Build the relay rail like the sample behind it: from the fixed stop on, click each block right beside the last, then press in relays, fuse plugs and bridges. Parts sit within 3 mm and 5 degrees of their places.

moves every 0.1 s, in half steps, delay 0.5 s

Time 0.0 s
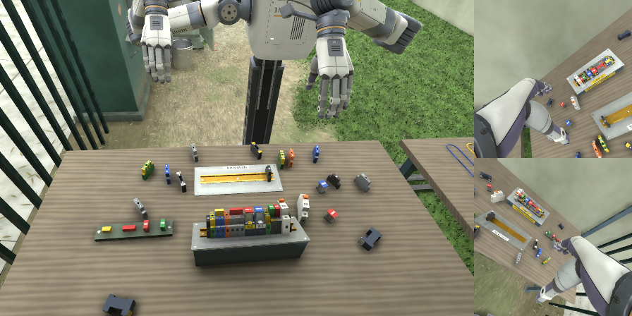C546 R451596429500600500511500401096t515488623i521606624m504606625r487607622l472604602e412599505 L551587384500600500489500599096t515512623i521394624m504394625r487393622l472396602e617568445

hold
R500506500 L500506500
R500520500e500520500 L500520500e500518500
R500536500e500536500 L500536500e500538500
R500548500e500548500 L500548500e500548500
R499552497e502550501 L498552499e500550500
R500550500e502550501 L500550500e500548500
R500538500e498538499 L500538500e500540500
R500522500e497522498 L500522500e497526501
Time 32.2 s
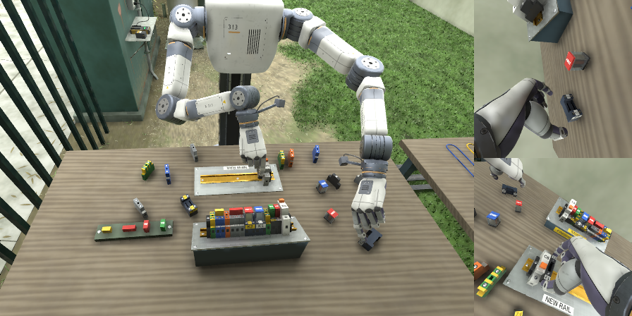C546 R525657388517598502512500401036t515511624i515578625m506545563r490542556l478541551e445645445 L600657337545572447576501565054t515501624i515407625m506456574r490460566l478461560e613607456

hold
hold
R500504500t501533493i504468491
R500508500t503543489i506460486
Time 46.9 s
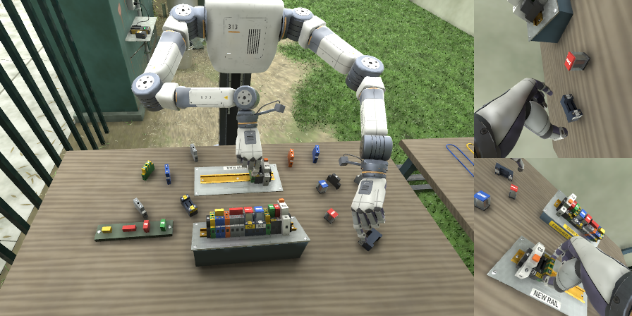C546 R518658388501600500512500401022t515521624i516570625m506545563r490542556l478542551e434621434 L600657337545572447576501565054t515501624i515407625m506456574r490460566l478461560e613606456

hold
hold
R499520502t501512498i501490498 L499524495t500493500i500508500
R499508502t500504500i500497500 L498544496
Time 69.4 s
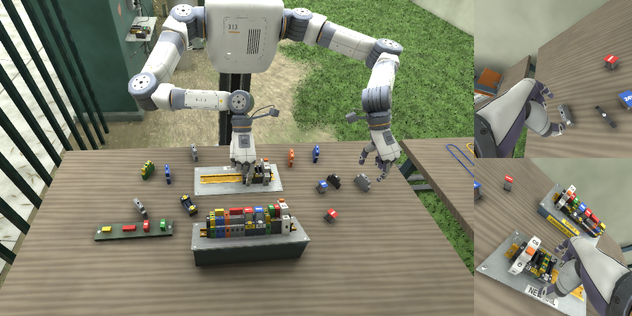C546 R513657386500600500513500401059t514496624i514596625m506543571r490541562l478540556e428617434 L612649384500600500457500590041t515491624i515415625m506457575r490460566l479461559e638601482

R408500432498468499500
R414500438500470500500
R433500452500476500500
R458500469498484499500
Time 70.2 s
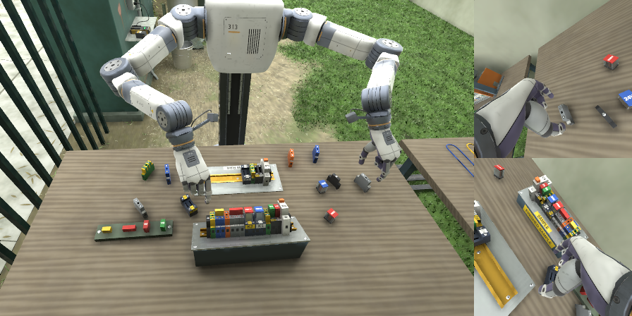C546 R475652359500600501554501416054t515500624i515594625m506544574r490540566l478539560e409612441 L612649384500600500457500590041t515491624i515415625m506457575r490460566l479461559e638601482

hold
hold
R498522499t500506500i500494500e500502500
R496540500500498500500e498510503
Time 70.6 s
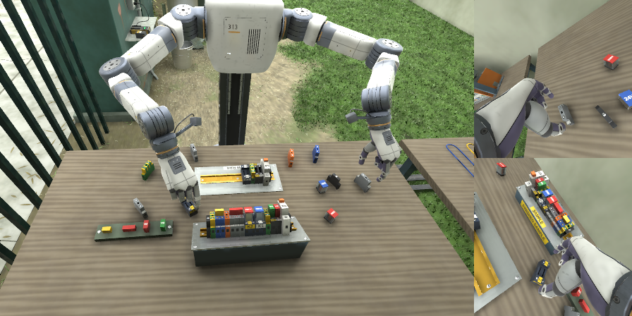C546 R472653357500600500558500419054t515500624i515594625m506544574r490540566l478539560e409612442 L612649384500600500457500590041t515491624i515415625m506457575r490460566l479461559e638601482

R496548500t500506500i500494500e500516504
R498544499t500506500i500494500
R500534500t500505500i500494500
R500522500t500505500i500495500
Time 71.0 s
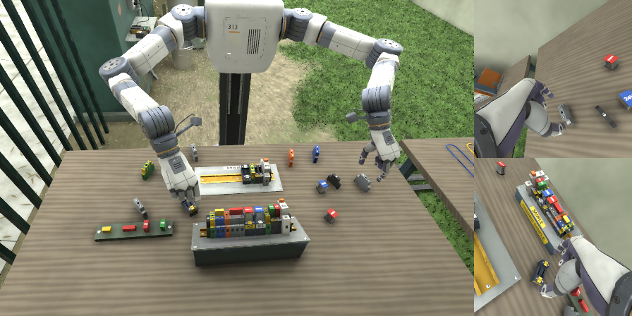C546 R472654356500600500559500419052t515501624i515592625m506544574r490540566l478539560e409612441 L612649384500600500457500590041t515491624i515415625m506457575r490460566l479461559e638601482

R500510500t500505500i500495500
Ri500495500
Rt500500501i500499500
Rt501507500i501492500m500500499r500500499l500500499
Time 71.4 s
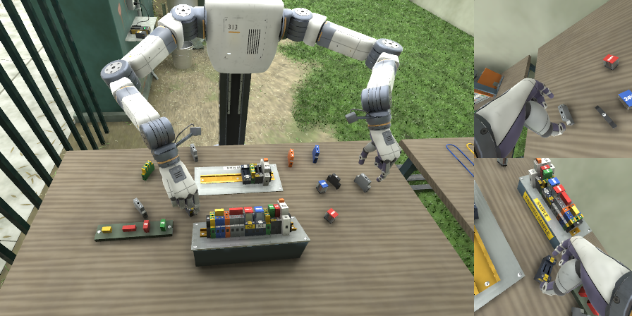C546 R471663356500600500559500419040t515509624i515584625m506544574r490540566l478539560e409616442 L612649384500600500457500590041t515491624i515415625m506457575r490460566l479461559e638601482

Rt501515498i502485498m500500497r500500497l501500497
Rt501521497i502480497
R502498501m500500497r500500497
R509476508500504500500t501522497i502479497m500500497r500500497l501501497
R521456519500510500500m500500497
R553460545500522500500m500500497r500500497
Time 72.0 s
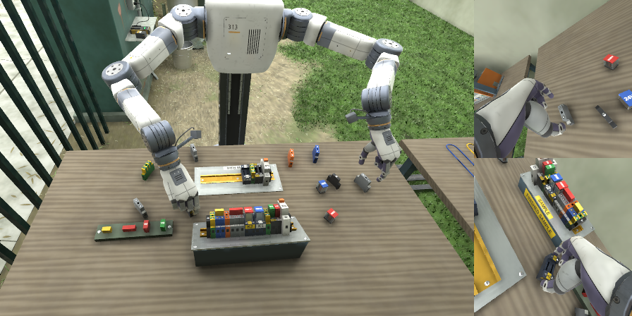C546 R471664356500600500559500419035t515511625i515580625m506544573r490540565l478539559e409616442 L612649384500600500457500590041t515491624i515415625m506457575r490460566l479461559e638601482

R582478569502534501500i502479496m500500497r500501497l500500498
R598490583500540500500
R599492584500542500500m500500497r500501497l500500498
R595494579500540500500e555510474
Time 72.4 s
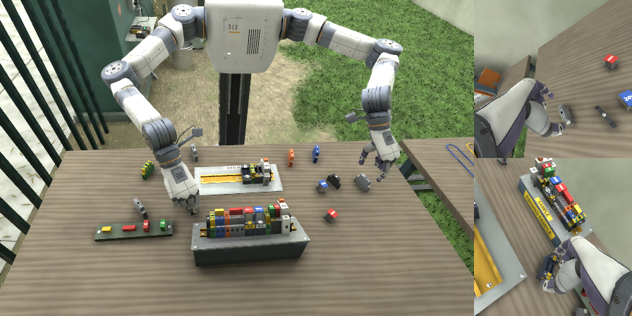C546 R473660358500600500556500417035t515512624i515579626m506544569r490540561l479540555e408615442 L612649384500600500457500590041t515491624i515415625m506457575r490460566l479461559e638601482

R589492573500538500500e563510472
R567494556500528500500m500501498r500501499l500501499e555506477
R545496538503518499500
R520498517503510499500
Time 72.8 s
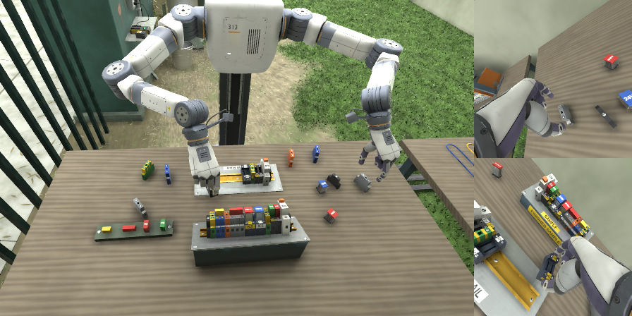C546 R494656376500600500529500404035t515512624i516579625m506544565r490541558l479540553e412616440 L612649384500600500457500590041t515491624i515415625m506457575r490460566l479461559e638601482

R506500506r499501499l500501499
hold
hold
hold
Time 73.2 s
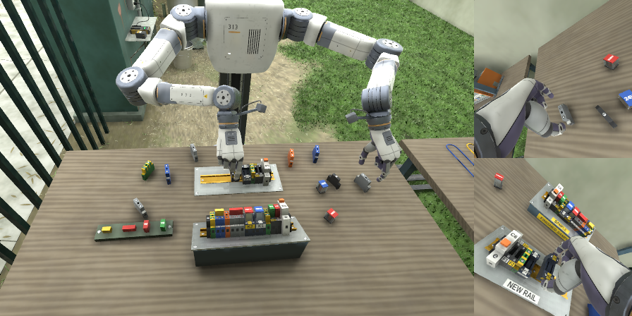C546 R506655386500600500513500401035t515512624i516579625m506545563r490542557l478541552e423618436 L612649384500600500457500590041t515491624i515415625m506457575r490460566l479461559e638601482

R500510500
R499522502502502501500
R500528500t502522496r500501500
R503526499
R503524499
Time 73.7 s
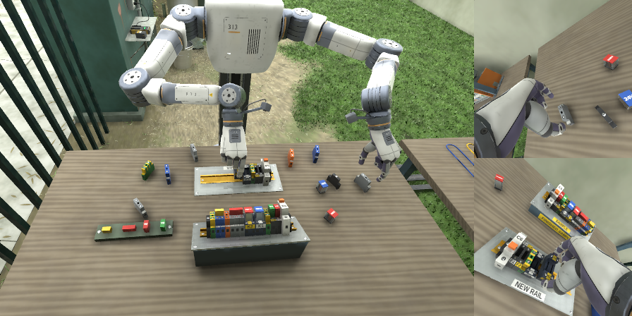C546 R507655387500600500511500401035t515512624i516579625m506545563r490543556l478542551e424618435 L612649384500600500457500590041t515491624i515415625m506457575r490460566l479461559e638601482

R503518502
R502510501
hold
R500504500500500500500
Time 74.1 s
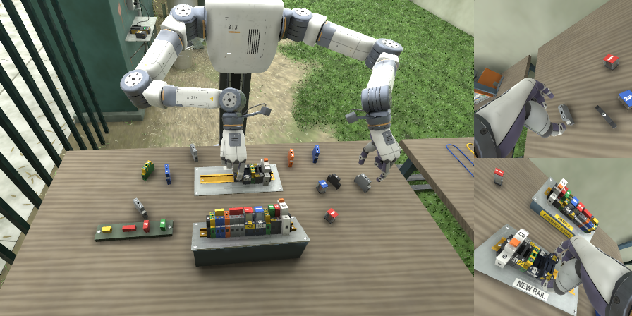C546 R507660387499600501510501401035t515512624i516579625m506545563r490543556l478542551e425620436 L612649384500600500457500590041t515491624i515415625m506457575r490460566l479461559e638601482

hold
Rt503527495i502473494l500500501
R500506500t505545486i505457484m500500501r500499501
R500508500t507557476i508446474
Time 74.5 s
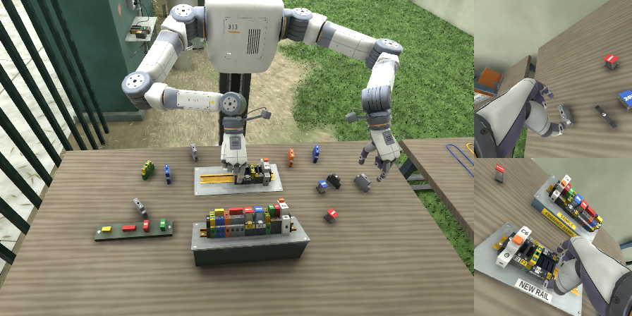C546 R507662387500600501510501401035t515512624i515579625m506545563r490543556l478542551e425621436 L612649384500600500457500590041t515491624i515415625m506457575r490460566l479461559e638601482

R500516500t508558475i509446473
R500524500t508558474i508444472m500500499r500501499
R499534497l501500499
R499542495t507555475i510442474
R499542495
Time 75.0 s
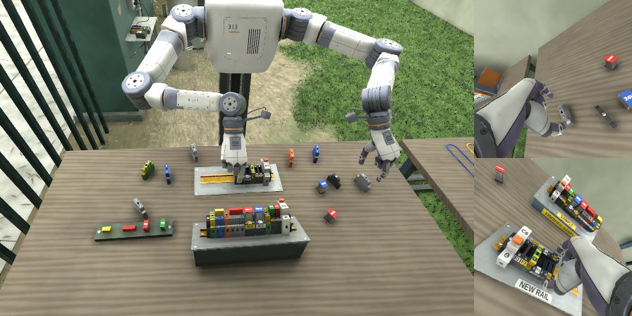C546 R507662387500600500510500401034t515513624i516579625m506545564r490542557l478542551e425621436 L612649384500600500457500590041t515491624i515415625m506457575r490460566l479461559e638601482

hold
hold
hold
R497522494t506544484i508454486 L502526492t500494500i500505500
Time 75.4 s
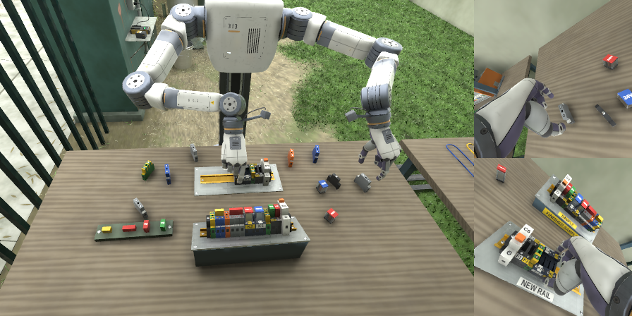C546 R508664388500600500510500401032t514517624i514582623m506545563r490543556l478542551e425623437 L612648385500600499457501590041t515491624i515415625m506457575r490460566l479461559e638601482

R497508494t501516497i502483499 L505544491
R498506492t500499500i500501500 L505552491i500505500
R499506495t500498500i500504500 L503544495t500496500i500505500
R497504498t500498500i500507500 L500532500i500505500
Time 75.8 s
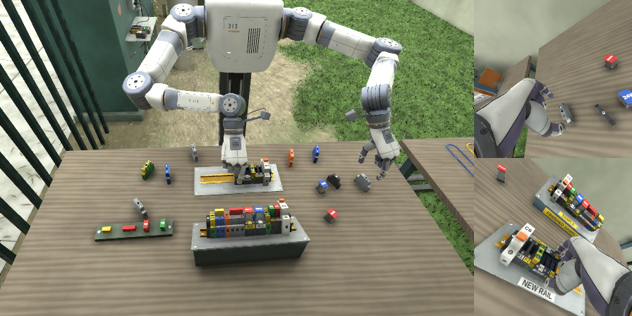C546 R508664388500600499510499401032t514517624i513582622m506545563r490543556l478542551e425623437 L612649385500600500457500590041t515491624i515415625m506457575r490460566l479461559e638601482

Rt501487500i501514502m500499505r500498504l500498504 L498520499t501497500i500505500
R498498499t501486500i501508502m500499506r500499503l500499503 Lt501496500i500505500
R500496500t501491500i501502502m500500506r500498507l501498506 L500504500t500496500i500504500
Rt501500500i501496501m500500506r500500504l500499503e499492497 Lt500496500i500504500
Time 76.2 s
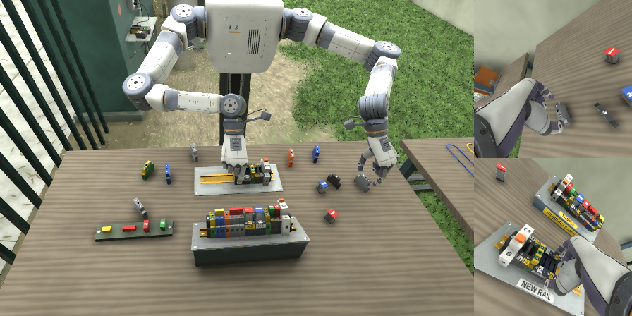C546 R508664387500600501510501401038t514512624i513584622m506545563r490543556l478542551e425623437 L613659384500600500457500590031t515485624i515422625m506457575r490460566l479461559e637604482

Rm500500505r500500504 Lt500496500i500504500
Rm500499504r500500502l500500502 Lt500499500i500501500
Rt500502500r500500502l501499502 Lt500494499i500506499m500500499r500500499l500500499
R499496497m500500501l501500502 L498496499t500488498i501511498m500500497r500500497l500500497
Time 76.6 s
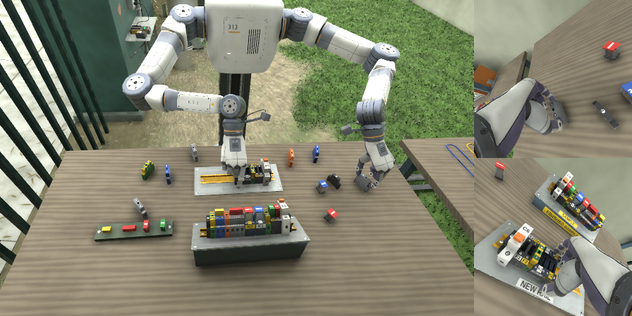C546 R507664387500600501510501401054t515499624i514593625m506544568r490542560l478540554e425623437 L613661384500600500457500590025t515482624i515427625m506457574r490460566l479461559e637605482

R495474497r500499502l501500502 L496470500t501486497i502514497l501500497
R483454493500496500500 L484442500m500500497r500500497
R450456475500486500500l500500501 L446436501500504500500t501485497i501515497m500500497r500500497l501499498e492476482
R416472458500476500500 L403450503500510500500m500500497l501500498e481482466
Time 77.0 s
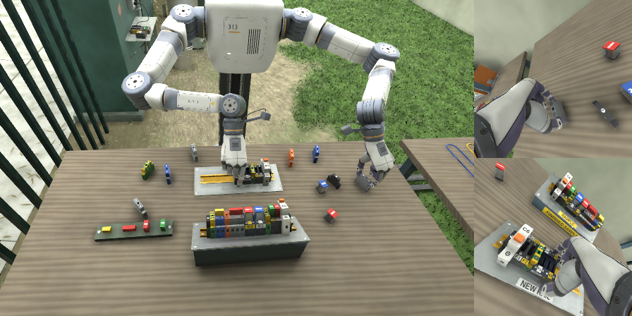C546 R507664387500600501510501401050t515502624i515591625m506543573r490541564l478539558e425622437 L613660384500600500457500590023t515480625i515428625m506457574r490460566l479461559e637605482

R392484446500472500500 L376466502500512500500i501515496m500500497r500500497l500500498e472488456
R387488443499470497500 L367474501500512500500m500500497r500500497l500500498
R391492445499470497500 L371478503500510500500
R391490445500470500500 L371478503500510500500m500500497r500499497l500499498
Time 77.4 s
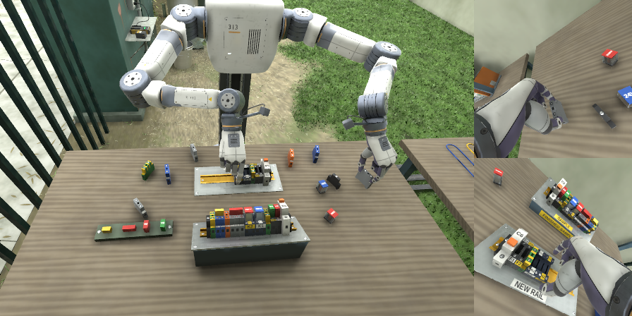C546 R503657385499600501514501401049t515503624i515591625m506544574r490540566l479539560e421618437 L608651384500600500458500591021t515479624i516429625m506457570r490460562l479461556e637602481

R391490445499470502500 L371478503500512500500e443492439
R391490445498470499500 L371478503502512501500e435486437
R391492445498470499500 L371478503502512501500m500499498r500499499l500499499
R391490445500472500500e494490503 L371478503500512500500
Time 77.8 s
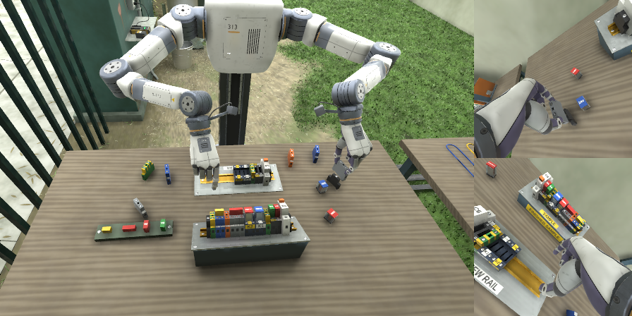C546 R480654373500600501535501406049t515503624i515591625m506544574r490540566l479539560e405614445 L582645384500600499465501594021t515479624i515429625m506456567r490460559l479460553e630601470

R399490448499472502500e505482491 L372476501500512500500
R406492454497474501500e514488485 L371478503500512500500m500499499r500499499
R431496467497480501500 L371478503500510500500
R455496478500486500500 L371480503500510500500
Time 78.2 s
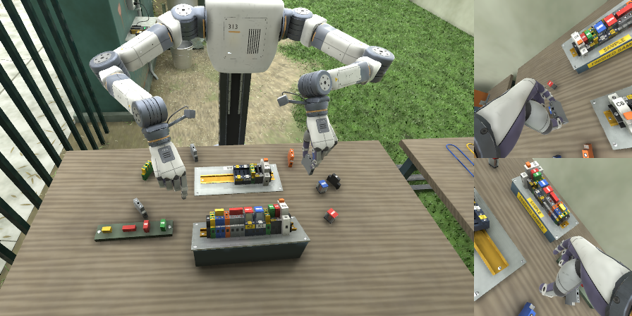C546 R457652362500600501554500416049t515503624i515591625m506544574r490540566l479539560e398611449 L554641385500600500473500596021t515479624i515429625m506456564r490459557l478459552e617599457

R478498490 L375494503500512500500
L387512503499510502500e410498475
R500500500499500502500 L415548503499508502500
L451576501
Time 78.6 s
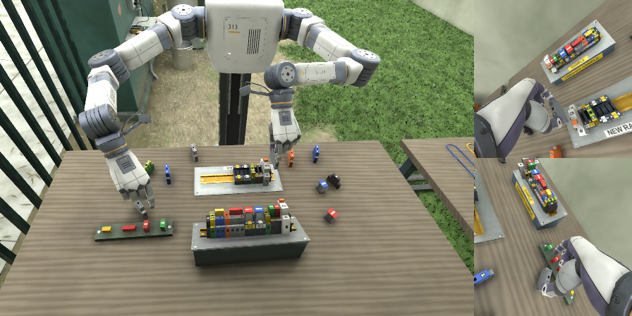C546 R438650352500600500568500426049t515503624i515591625m506544574r490540566l479539560e400609447 L527636386500600500481500598022t515479624i515429625m506455563r490458556l478459551e598596446

L479580500
L496560500
L500530500
hold
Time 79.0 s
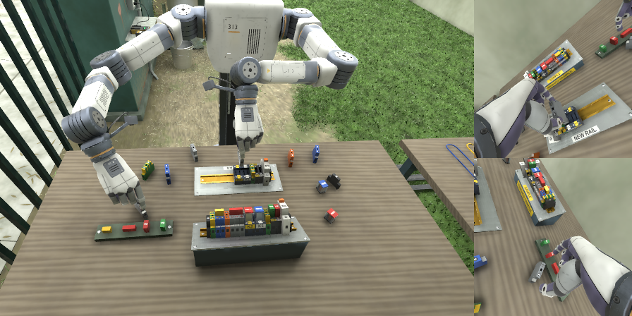C546 R435650351500600500570500429049t515503624i515591625m506544574r490540566l479539560e402609445 L504638386500600500488500599022t515479624i515429625m506455563r490458556l478459551e579597441

hold
hold
hold
L502512501500502500500
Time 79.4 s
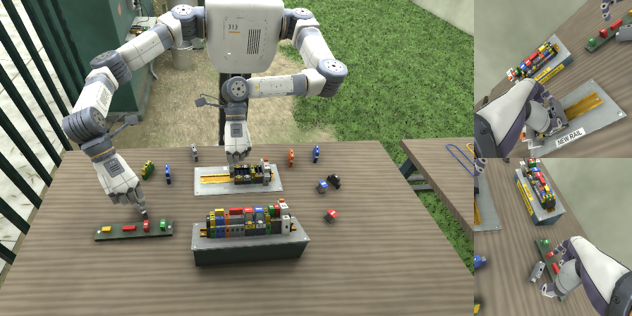C546 R436650351500600500570500429049t515503624i515591625m506544574r490540566l479539560e402609445 L501651386500600500489500599022t515479624i515429625m506455563r490458556l478459551e577604441

L503526502
L505532503
L506530501
L504526500
L503526499
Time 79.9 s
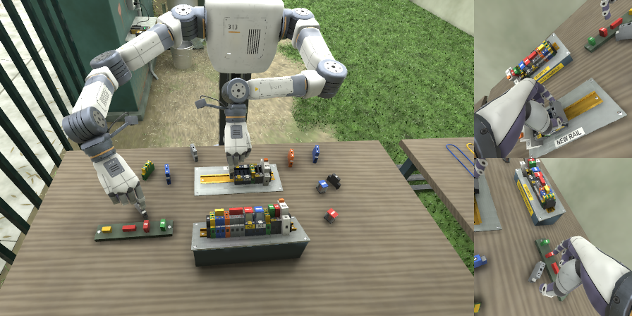C546 R435650351500600500570500429049t515503624i515591625m506544574r490540566l479539560e401609446 L501653386500600500490500599022t515479624i515429625m506455563r490458556l478459551e577605441

L500530500e497508501
L502538501501500498500
L502538501
hold
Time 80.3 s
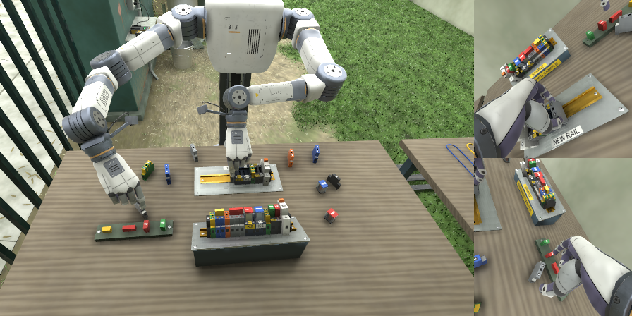C546 R435650351500600500570500429049t515503624i515591625m506544574r490540566l479539560e401609446 L502658387500600500490500599022t515479624i515429625m506455563r490458556l478459551e578608442

hold
R500516496t500507500i500494500 L502522501t501493499i501508499
R503526499500502500500 L502508501t500499500i500499500
R502532501500504500500i500494500 L500504500t500502500i500498500
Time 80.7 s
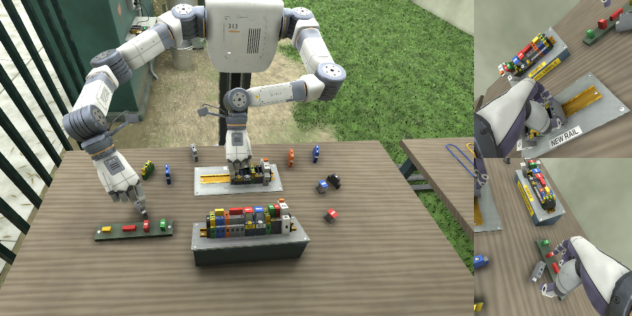C546 R435649352500600499570500429049t515503624i515591625m506544574r490540566l479539560e401608446 L502659387499600499490501599022t514478624i514429625m506455563r490458556l478459551e578608442

R502528504t500505500i500494500 L502502501t500504500i500495500
R502526504500502500500t500505500i500494500 L502498501t500508500i500491501m500501503r500501502l500501501
R501528503i500495500 L500498500t501507500i501491500m500501506r500503503l500501504
R500526500t500504500i500495500 Li501495500r500501506l500501503
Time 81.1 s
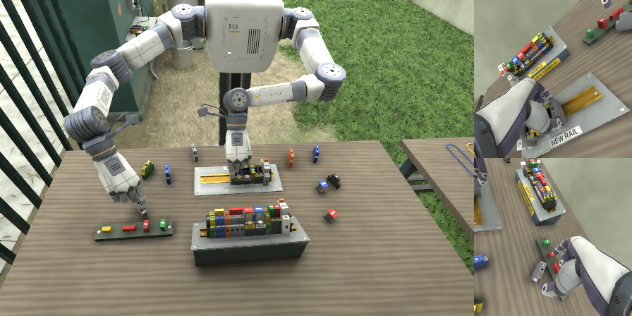C546 R436652351500600500570500428042t515508624i515586625m506544574r490540566l479539560e401610446 L502659386500600499490501599023t514479624i514429625m506455563r490458556l478459551e578608442

R500518500t500503500i500495500 Lm500500506l501501505
R500508500t500504500i500495500 L500498500m500500505r500501503l501501504
R500504500i500495500 Lm500501505r500500502l501501504
Rt500504500i500495500 Lr500499503l500500502
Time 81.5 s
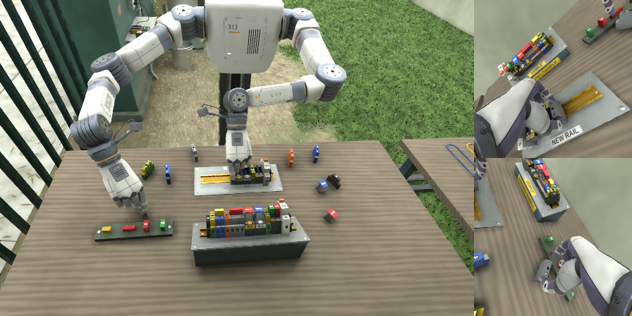C546 R436658352500600500568500427033t515513624i515579625m506544574r490540566l479539560e400612447 L502659387500600500490500599033t514486624i514420625m506456565r490459558l478459553e578608442

Rt500504500i500495500 Lr500499503l500500502
Ri500495500 Lr500500502
Rt500502500i500497500
R502496501t500507499i501492498m500500498r500500498l500500498 L500496500t500503500i500497500
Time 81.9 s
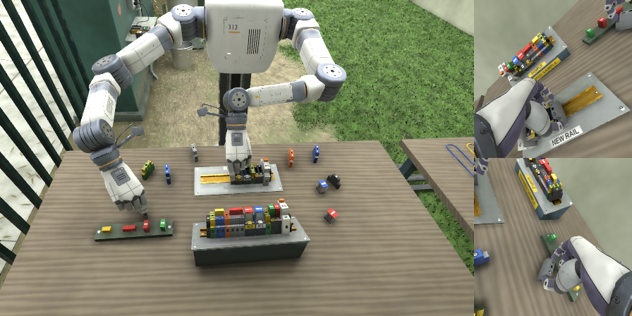C546 R436660352500600500568500427026t515517624i515574625m506544574r490540566l479539560e401613447 L502658387500600500490500599036t515488624i515419625m506456572r490461563l479461558e578608442

R509476505500502500500t501513498i502488497m500500497r500500497l501500497 L503470502
R522458513500506500500t501514498i502487497m500500497 L513442505
R556462531500518500500t501516497i501487497m500500497r500500497l501501497e478482515 L548438521500504500500e557464506
R590480548500528500500m500500497r500500497e476488516 L586450539500508500500
R610492558500530500500m500500497l500500498e487496511 L615468549500510500500
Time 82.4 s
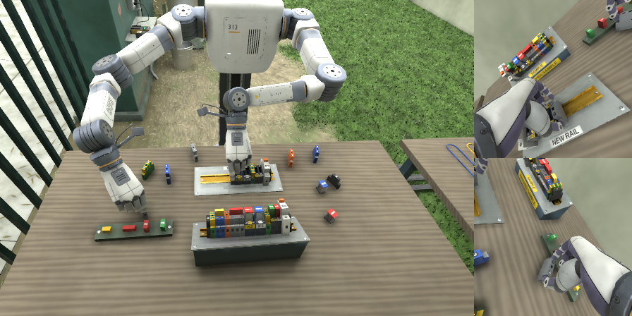C546 R436660352500600500568500427024t515518624i515571626m507544574r490540566l479539560e401613447 L502658387500600500490500599035t515488624i515419625m506457574r490460566l479461560e578608442

R613496560500532500500i502486497m500500497r500500497l500500498 L623482551502512501500
R612496559501534498500 L625488552502512501500
R609496559501534498500m500500497r500501497l500501498 L621490555503512499500
R611496560501532498500 L619496554501512498500e615490588
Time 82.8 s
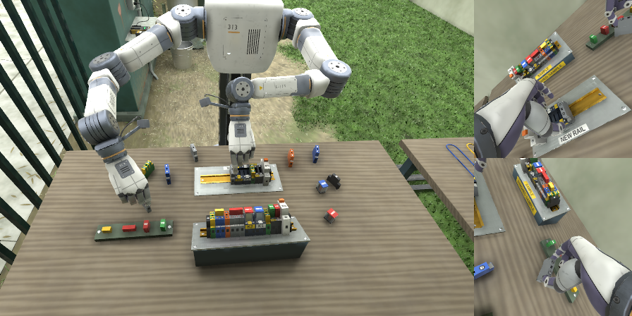C546 R444654356500600500562500421022t515520624i515570625m507544570r490540562l479539556e397610450 L508648389500600499492501600039t515491624i515416625m506457574r490460566l479461560e589602443

R610496558501532498500m500500497l500501498e553506461 L609506548500510500500
R605496555503532499500m500501498r499501498e564508459 L578524534502508501500
R594494548500530500500e570508460 L541538517
R571500537500522500500 L515532506
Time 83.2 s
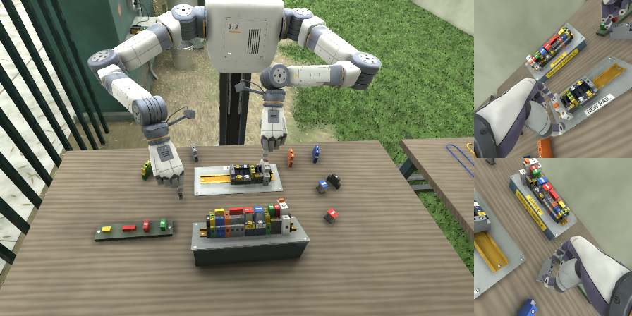C546 R467653369500600500542500409022t515520624i515570625m507544567r490540559l479540554e399612448 L534644400500600499500501600039t515491624i515416625m506457574r490460566l479461560e616601457

R546498525500514500500r500502499l500501499
R521498512
hold
R500500500
